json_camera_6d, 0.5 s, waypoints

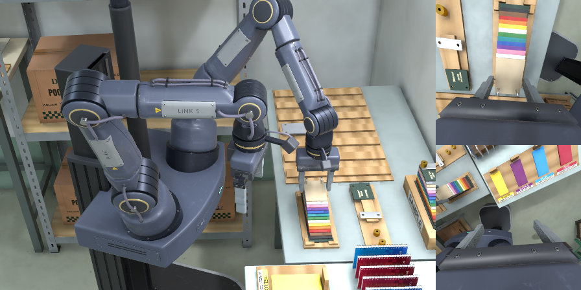R 69 94 1286, 4 79 61, -34 58 -74, 110. L 270 115 1669, 3 79 61, -100 2 2, 64. Base. Camera 1170, -4 -79 -61
{"right": {"position": [0.069, 0.094, 1.286], "rotation": [0.940, 0.178, -0.290, -0.338, 0.580, -0.741], "gripper": 0.110}, "left": {"position": [0.270, 0.115, 1.669], "rotation": [-0.002, 0.607, -0.795, -0.999, 0.025, 0.022], "gripper": 0.064}, "base": [0.000, 0.000, 0.000]}

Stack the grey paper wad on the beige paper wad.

{"right": {"position": [0.069, 0.094, 1.286], "rotation": [0.940, 0.179, -0.289, -0.338, 0.580, -0.741], "gripper": 0.110}, "left": {"position": [0.268, 0.095, 1.659], "rotation": [0.016, 0.608, -0.794, -0.999, 0.042, 0.012], "gripper": 0.064}, "base": [0.000, 0.000, 0.000]}
